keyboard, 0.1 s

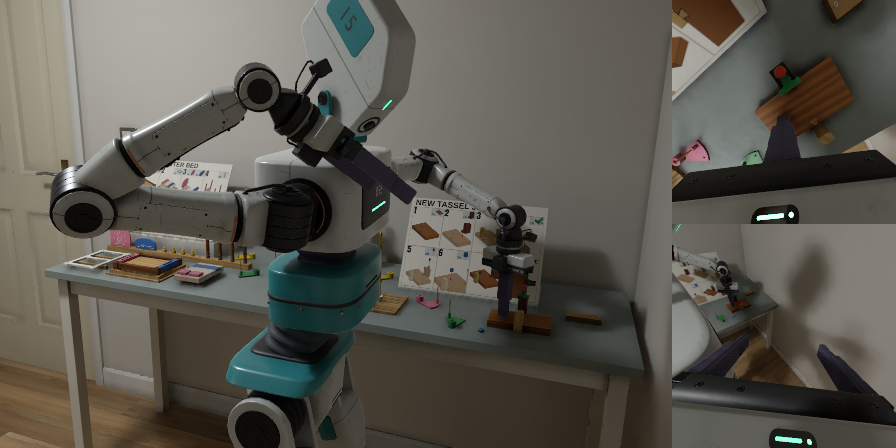R 81 166 936, 75 60 28, 37 -3 -93, 128. L 458 599 1498, 0 100 0, 65 0 -76, 0. Base. Camera 1435, 0 24 97, 100 -1 0

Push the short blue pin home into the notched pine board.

L> f3
